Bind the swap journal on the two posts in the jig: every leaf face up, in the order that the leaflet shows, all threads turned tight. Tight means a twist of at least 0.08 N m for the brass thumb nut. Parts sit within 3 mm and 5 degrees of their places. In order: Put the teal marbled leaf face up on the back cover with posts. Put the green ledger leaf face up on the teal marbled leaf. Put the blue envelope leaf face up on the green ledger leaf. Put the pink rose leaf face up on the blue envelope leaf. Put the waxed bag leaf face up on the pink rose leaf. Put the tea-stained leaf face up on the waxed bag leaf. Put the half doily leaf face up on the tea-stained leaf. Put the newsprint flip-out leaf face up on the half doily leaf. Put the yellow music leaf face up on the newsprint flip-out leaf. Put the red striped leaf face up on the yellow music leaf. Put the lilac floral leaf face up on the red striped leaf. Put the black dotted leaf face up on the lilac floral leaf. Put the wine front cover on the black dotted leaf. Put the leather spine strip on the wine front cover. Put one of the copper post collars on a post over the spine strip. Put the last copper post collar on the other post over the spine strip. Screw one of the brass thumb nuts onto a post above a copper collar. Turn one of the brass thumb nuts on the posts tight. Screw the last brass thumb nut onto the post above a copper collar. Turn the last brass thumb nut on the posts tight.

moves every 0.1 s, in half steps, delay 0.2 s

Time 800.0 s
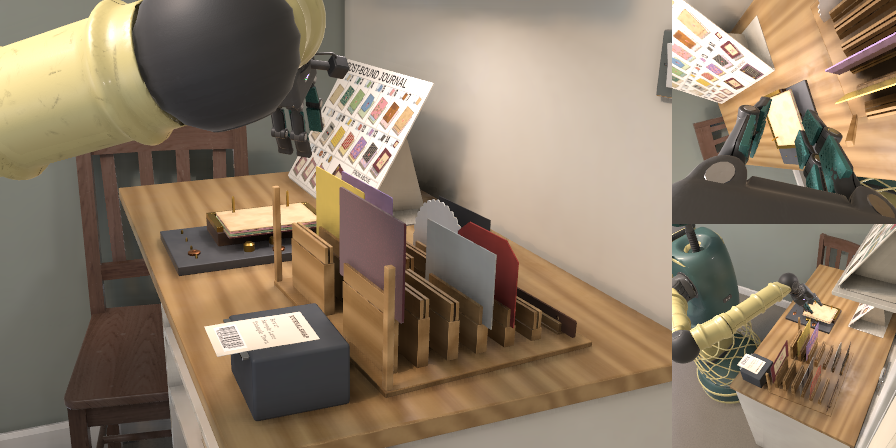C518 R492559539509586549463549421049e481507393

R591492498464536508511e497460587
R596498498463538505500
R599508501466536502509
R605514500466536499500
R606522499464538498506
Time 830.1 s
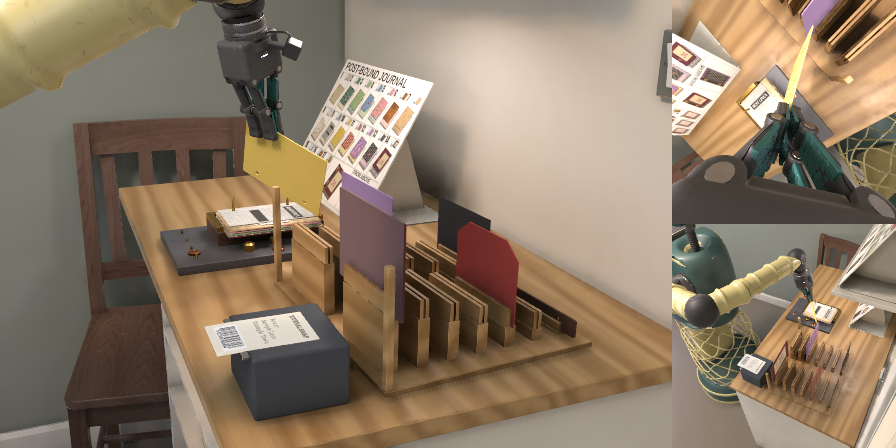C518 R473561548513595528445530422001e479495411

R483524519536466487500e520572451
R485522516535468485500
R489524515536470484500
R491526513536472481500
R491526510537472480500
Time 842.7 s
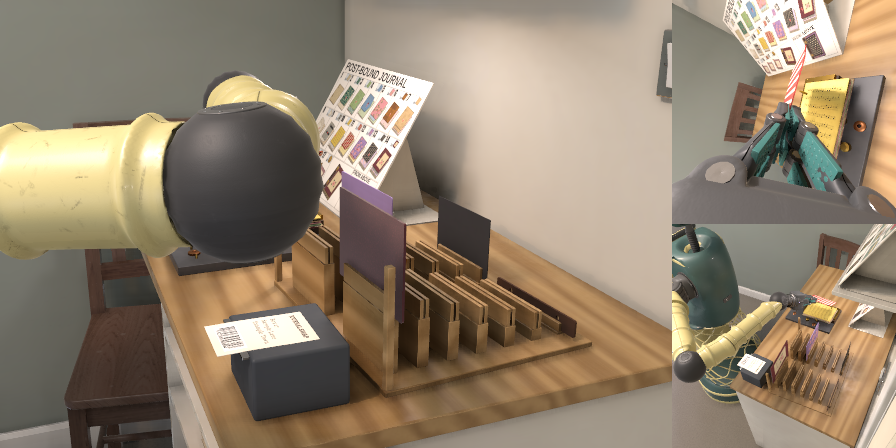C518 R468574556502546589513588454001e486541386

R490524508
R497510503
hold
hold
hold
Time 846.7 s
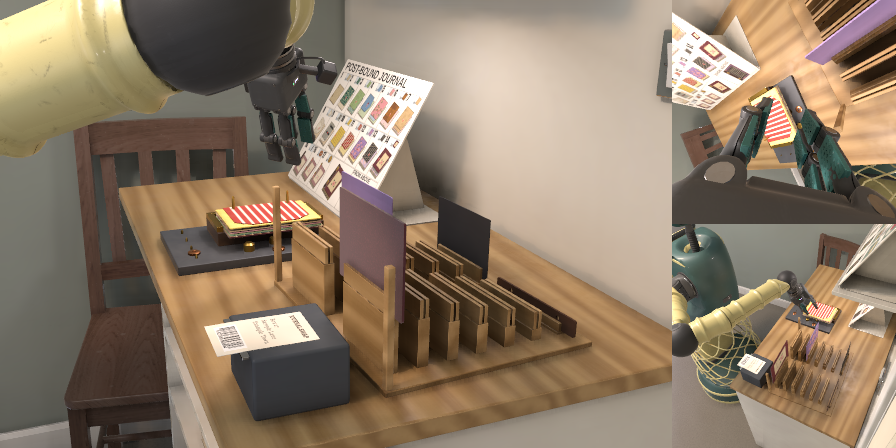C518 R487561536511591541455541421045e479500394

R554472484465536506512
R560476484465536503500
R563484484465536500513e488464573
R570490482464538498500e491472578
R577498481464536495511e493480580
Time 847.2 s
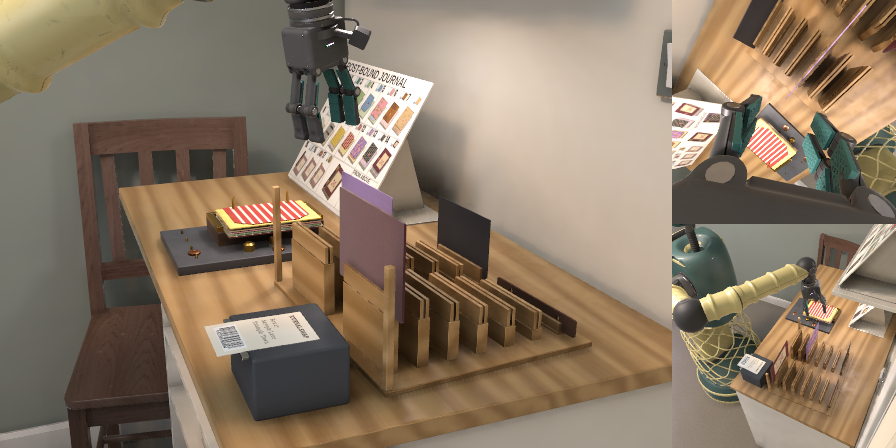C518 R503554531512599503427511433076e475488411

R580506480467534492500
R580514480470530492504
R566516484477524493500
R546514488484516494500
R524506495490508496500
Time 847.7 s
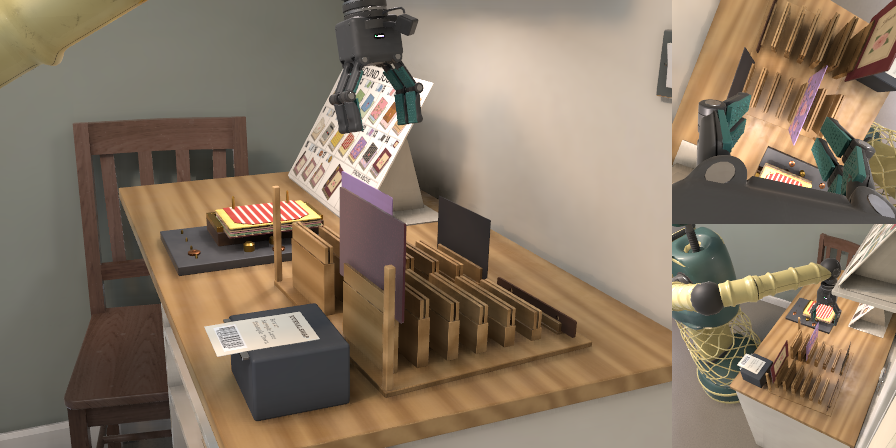C518 R523555526512595472410499455090e474486429

R508502497
hold
hold
hold
hold
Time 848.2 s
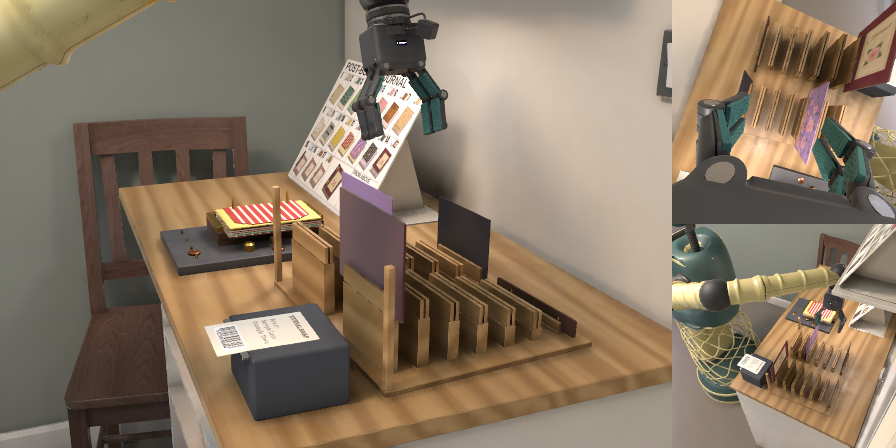C518 R526556525513594468409498459090e474486432

hold
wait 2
R480502501500500500460
R459504501500500500460
R439508499501500499460
R430516496500500500460
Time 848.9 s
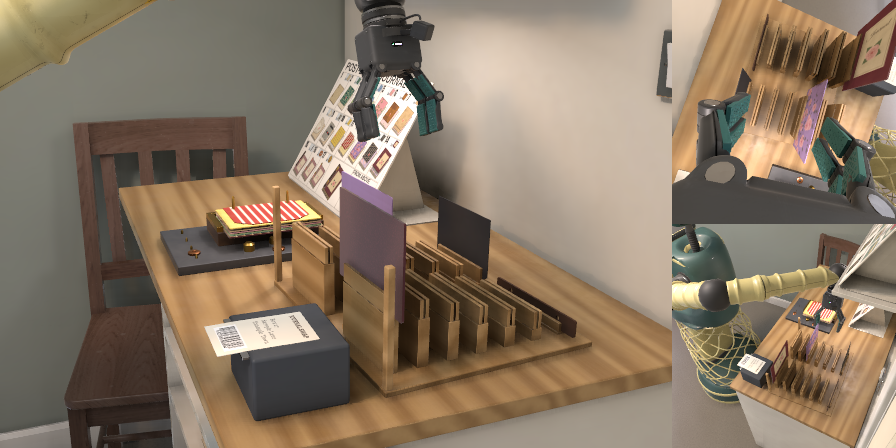C518 R522557525513594468409499459075e474485431

R436534496500500500471
R452548500e508514488
R472556499e514524496
R490556499
R497546500500500503500
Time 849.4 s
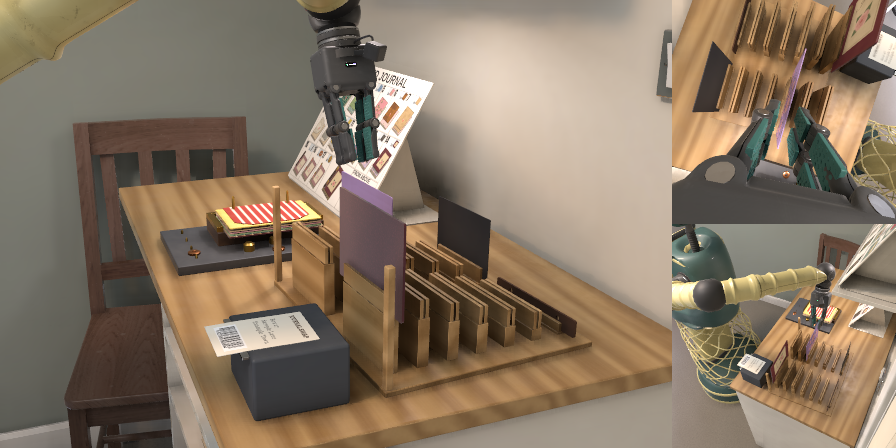C518 R508567524514594468409500458022e474485428

R499532501
R500516500
hold
hold
hold
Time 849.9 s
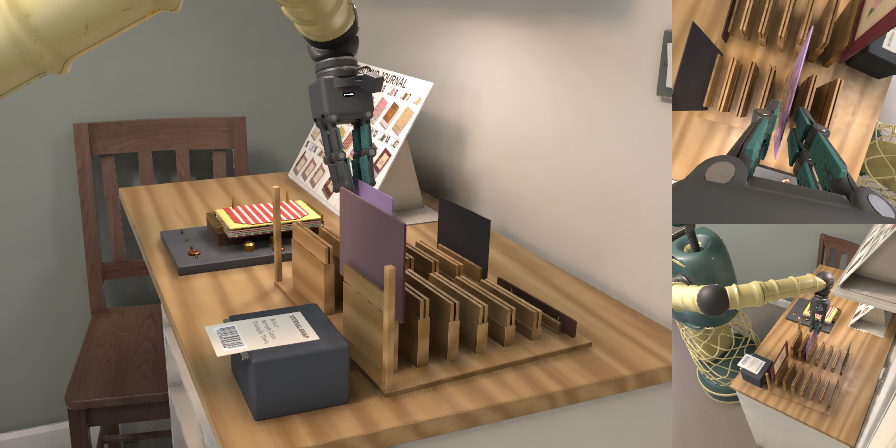C518 R508574524513594468409498459022e476489428

hold
hold
hold
hold
hold
R499500501500500500478
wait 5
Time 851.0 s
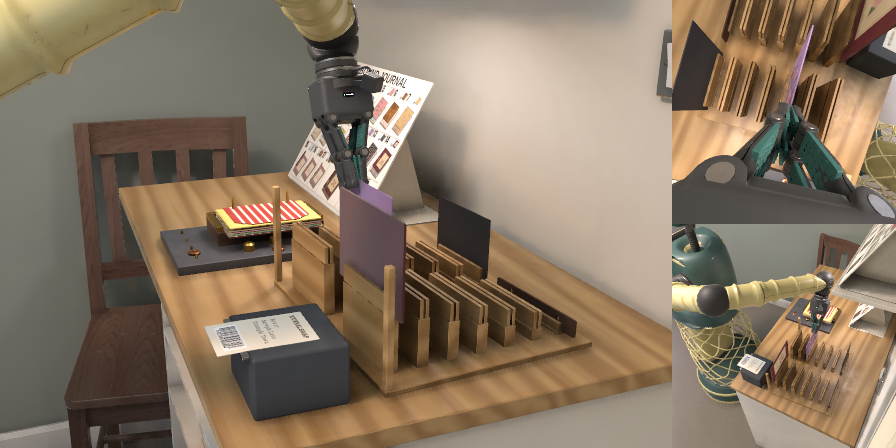C518 R508574524513594468409498458001e476489428

R500492500
R500478500
R500464500
R500458500
R497452503503498500500
R493442505507490501500
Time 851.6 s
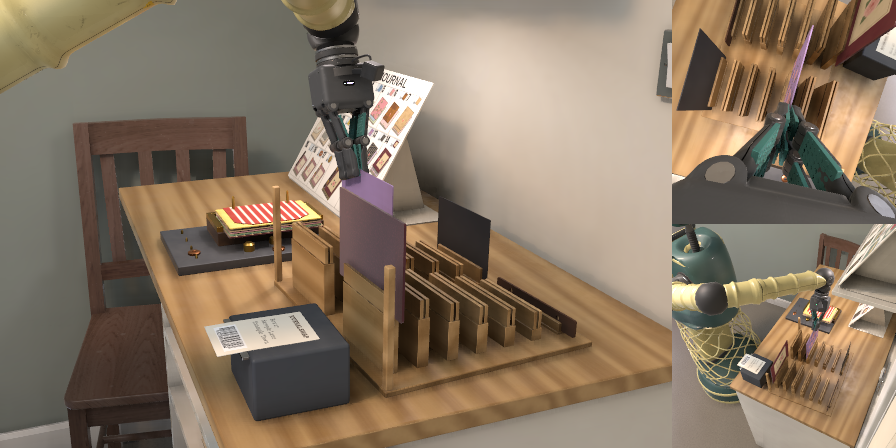C518 R508568524513594468409499459001e474486428

R486448509516482501500
R479472514524474503500
R478496518531468504500e515528433
R477504520534464504500
R475506518534464504500
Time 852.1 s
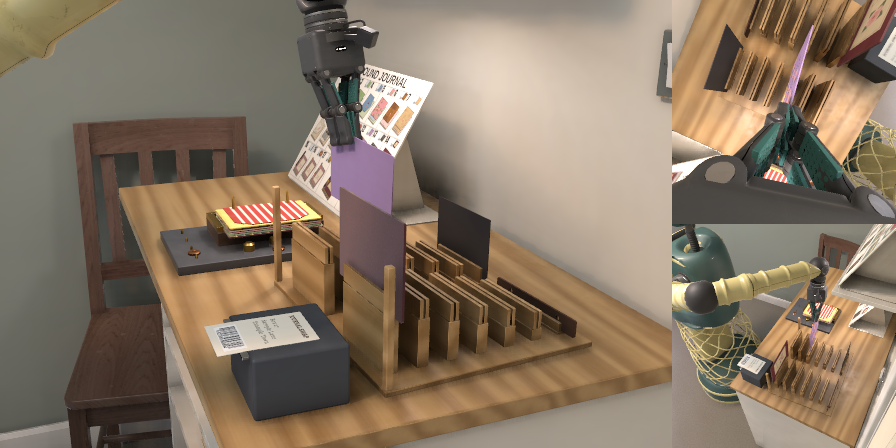C518 R504558527516598488418506443001e474484417

R473506521533464503500
R474506523533464500500
R474508523534464495500
R470508521535464494500
R469508523535466494500
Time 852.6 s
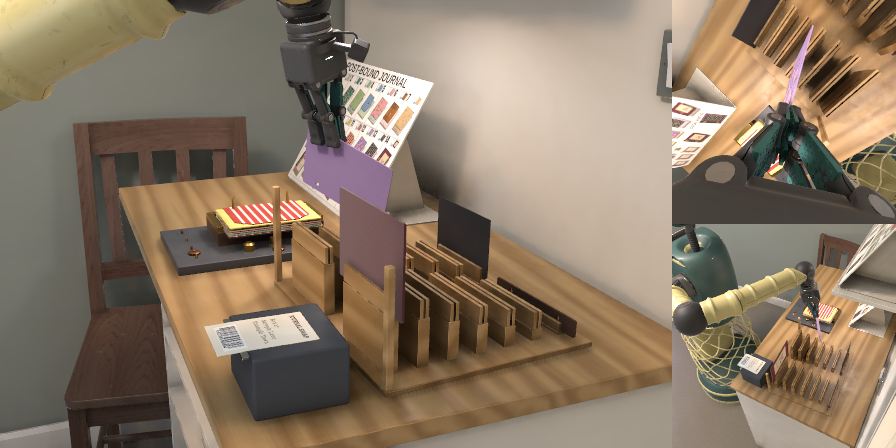C518 R497560533514597522441526424001e478495401

R469510526535466491500
R467512527535466488500e513566453
R463514526536468487500e512568457
R462514527535470485500e511568461
R459518530536470484500e510568468
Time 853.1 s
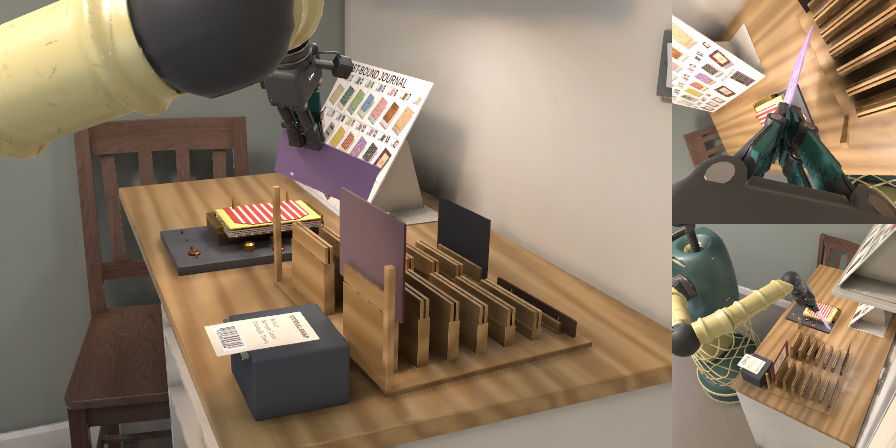C518 R488562540510583555469555422001e481510388

R458522535536470481500e510566477
R452526538537472480500e512570484
R445530540536474478500e514578491
R440538543536476478500
R439548544532480480500
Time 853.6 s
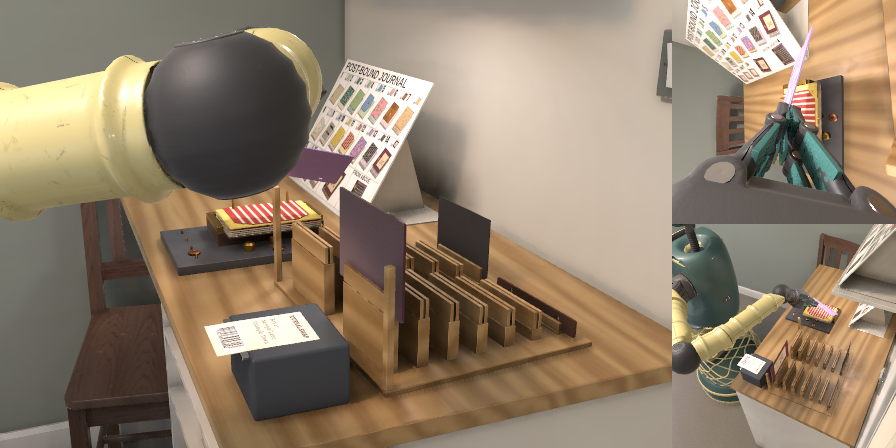C518 R476568549506560580499580440001e484527383

R447550538525486485500
R467546521515492492500
R485534508
R496518502
hold
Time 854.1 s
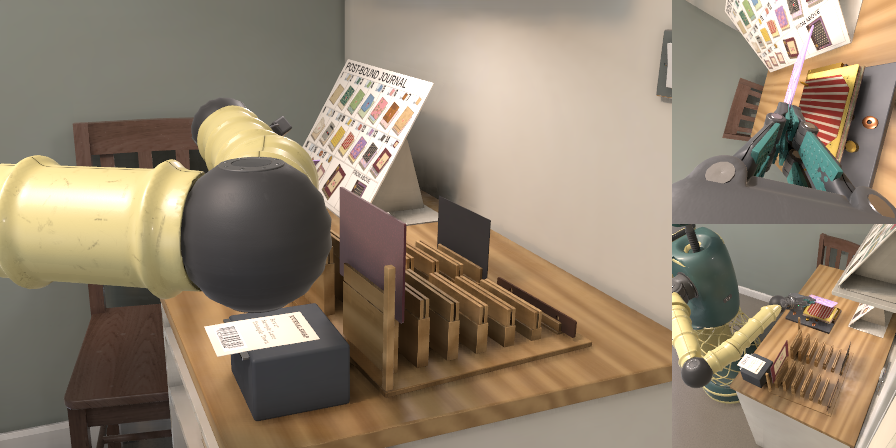C518 R465579556502543590515589457001e486548386

hold
hold
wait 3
R500500500501500499500
hold
R499506501
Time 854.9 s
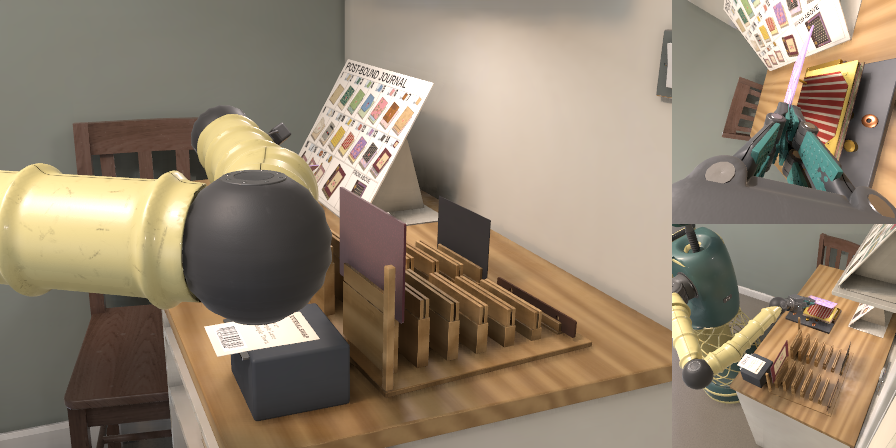C518 R465580556502543590515589457001e486549386

R499520501
R500532503
R500532503
R499528501
R500524500
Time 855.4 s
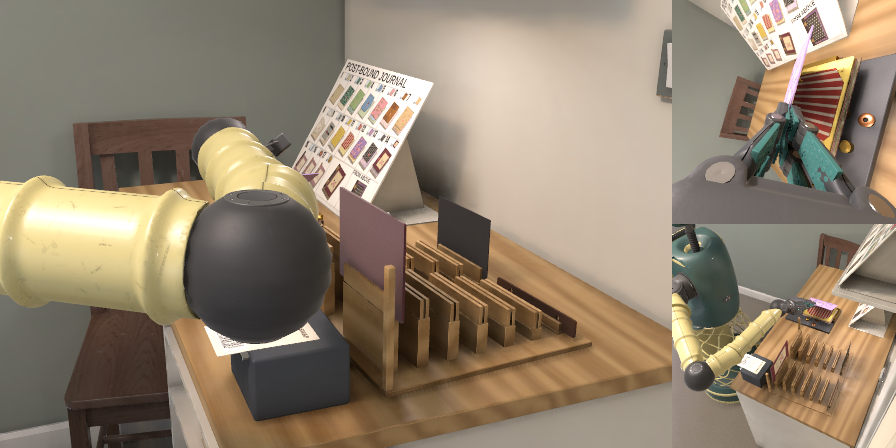C518 R465585557502543590515589457001e486554387

R500520500
hold
hold
hold
hold
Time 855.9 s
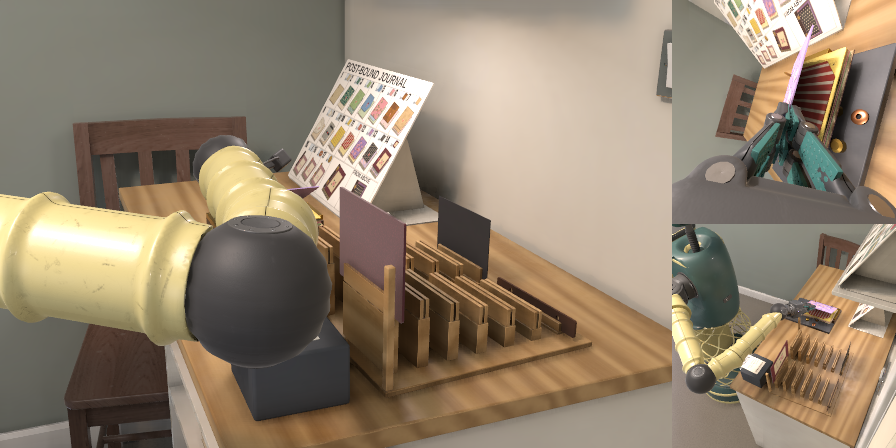C518 R465589557502543590515589457001e486558387

R500500500500500500510
R500500500500500500507
hold
hold
R500496492
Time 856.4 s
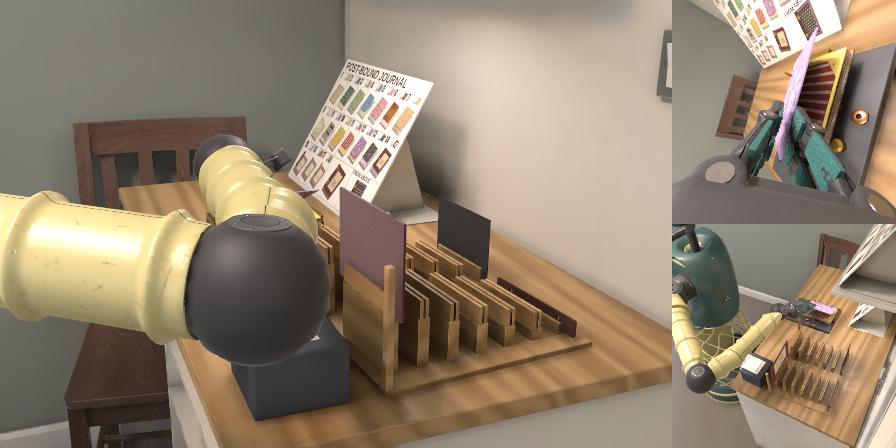C518 R465589557502543590515589457013e486557387

R497486470
R499474448
R501466433499500501500
R510460439492504506507
R529454462478512515500
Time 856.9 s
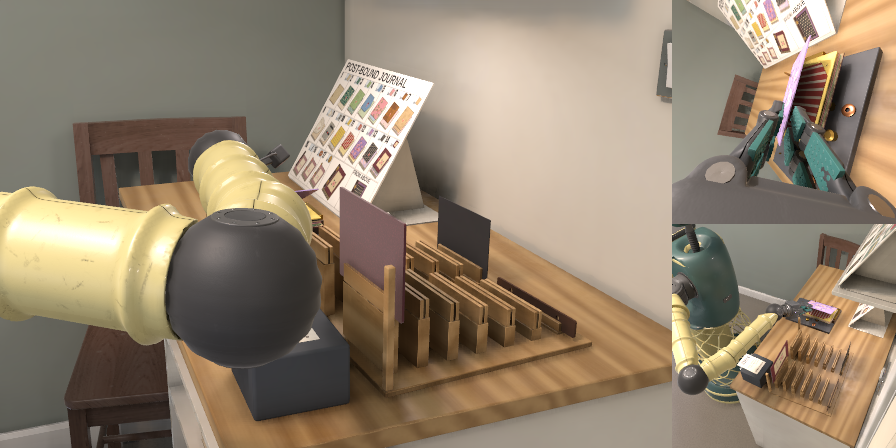C518 R465584547502543590515589457013e483552376

R549452485467520521511
R559450497463524523500e498380536
R559456500463524523507
R565458500461526522500
R571464502461528522508
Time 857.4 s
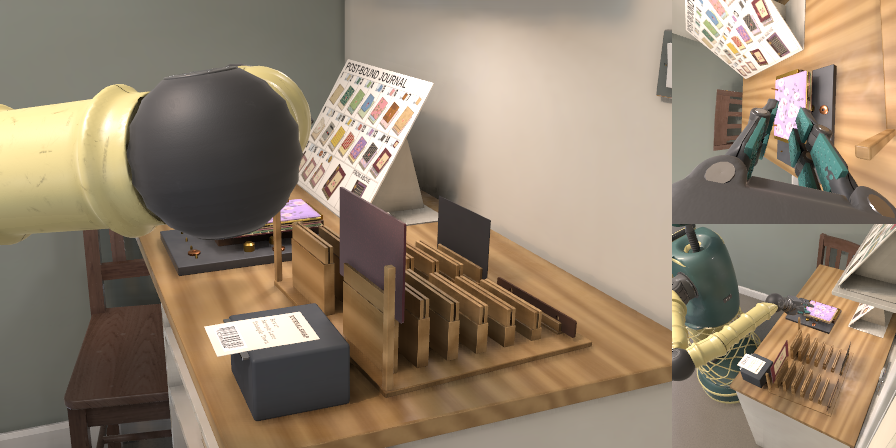C518 R478572541507566575490575435033e481524379

R575468503461530519500
R579474502464532516509
R585478501464534513500e501448576
R588486501464534513511
R595492502464536510500
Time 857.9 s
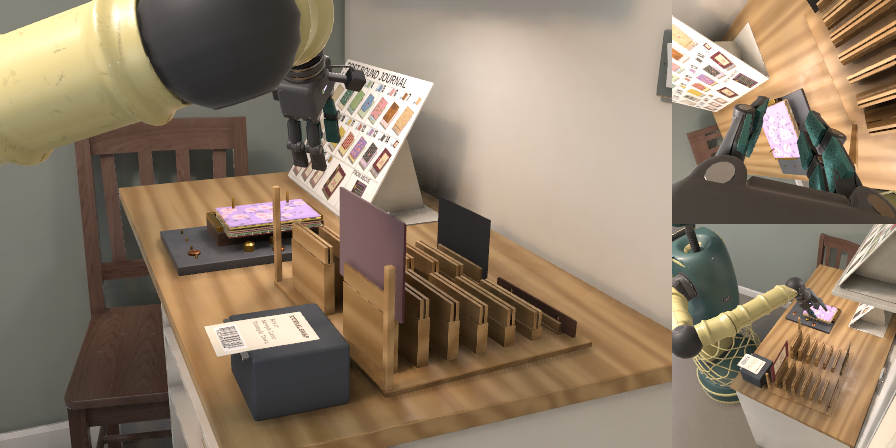C518 R498565541510588546460546421050e481507395

R599494503465536506510
R603498502463536505500
R606504502465536503509
R611512503466538499500
R615514504466536496506
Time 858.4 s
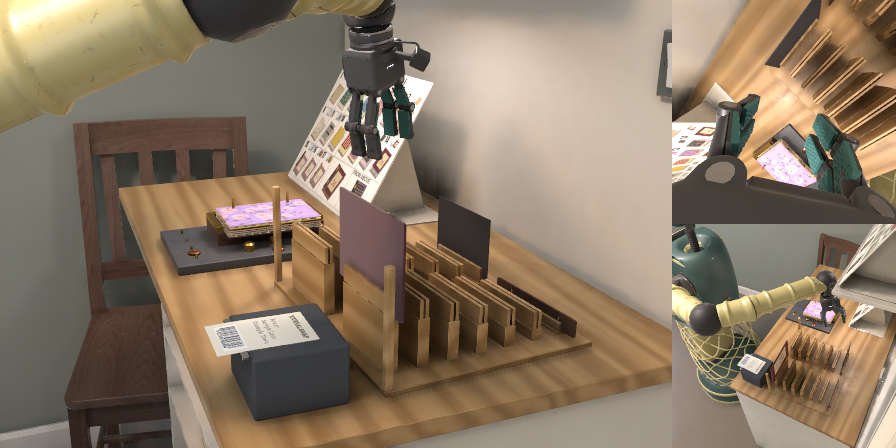C518 R528564541512599508430514430079e481498421

R612518504467534495500
R609520502468532493503
R599522501473528491500
R588518501475524491500
R567514504481518491500
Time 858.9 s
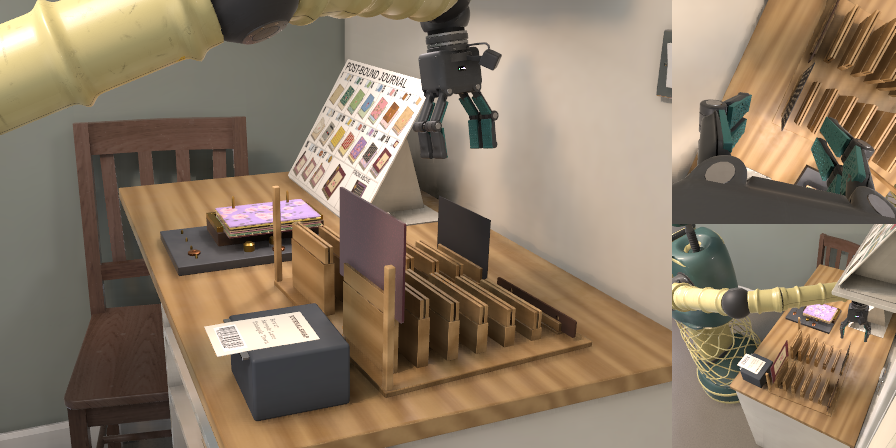C518 R554568542512597480414500449088e478505455

R544510502487512494500
R523506499491506495500
R508504500496502496503
hold
hold
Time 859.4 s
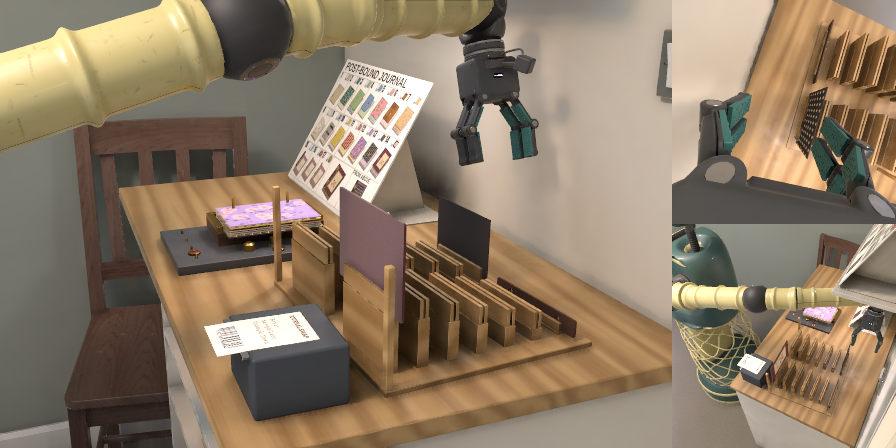C518 R565570542513594469409499458091e475515472

hold
hold
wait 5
R479500500500500500460
R457504497500500500460
R439508493500500500460
